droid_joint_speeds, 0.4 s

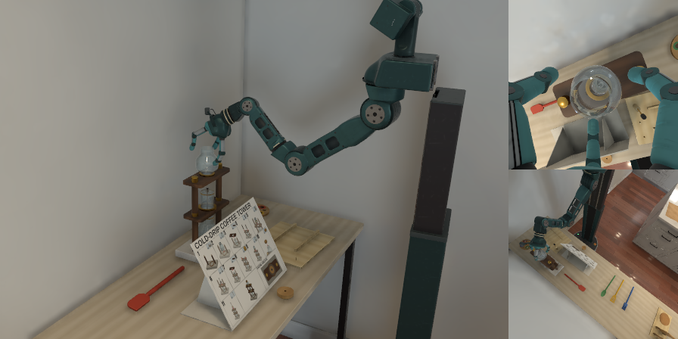R joints 9 44 91 23 -78 144, 701 -54 405, 42 -7 -91, -80 -50 -33, 101, tips 0 -59 152, 51 30 152, -51 30 153. Torso joints 756. Base. Camera -160 1765 1094, 33 -88 -35, -93 -36 3

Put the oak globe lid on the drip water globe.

[-0.03, 0.07, 0.42, 0.09, -0.52, 0.06, 0.42, 0.000, 0.017, 0.000, -0.021, -0.012, -0.001, 0.021, -0.013, -0.001, 0.000, 0.000, 0.000, 0.000]
